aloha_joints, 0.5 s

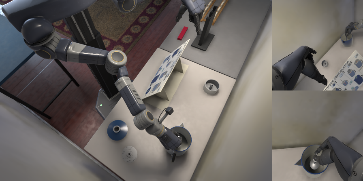R joints -40 68 84 50 -33 -46 -9, 699 9 181, 7 49 -87, 99 -15 0, 0, tips 15 35 124, 16 52 126, 6 44 66, -10 41 59, -21 41 54. L joints 77 97 -48 111 90 -95 37, 419 299 497, 2 -2 -100, -100 -2 -2, 72, tips 15 12 123, 15 -106 124, 6 -43 74, -10 -40 66, -21 -39 60. Torso joints 653. Base. Camera 761 -195 1028, -42 22 -88, 63 77 -11
[1.339, 1.698, -0.839, 1.934, 1.568, -1.664, 0.653, 0.75, 0.015, 0.012, 0.123, 0.015, -0.106, 0.124, 0.006, -0.043, 0.074, -0.010, -0.040, 0.066, -0.021, -0.039, 0.060, -0.700, 1.185, 1.472, 0.879, -0.581, -0.804, -0.165, 0.00, 0.015, 0.035, 0.124, 0.016, 0.052, 0.126, 0.006, 0.044, 0.066, -0.010, 0.041, 0.059, -0.021, 0.041, 0.054, 0.653, 0.000, 0.000, 0.000]

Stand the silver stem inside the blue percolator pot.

[1.339, 1.698, -0.839, 1.934, 1.568, -1.665, 0.653, 0.75, 0.015, 0.012, 0.123, 0.016, -0.106, 0.124, 0.006, -0.043, 0.074, -0.010, -0.040, 0.066, -0.021, -0.039, 0.060, -0.696, 1.173, 1.473, 0.867, -0.571, -0.789, -0.168, 0.00, 0.016, 0.041, 0.123, 0.017, 0.046, 0.123, 0.006, 0.044, 0.066, -0.010, 0.041, 0.059, -0.021, 0.041, 0.053, 0.653, 0.000, 0.000, 0.000]
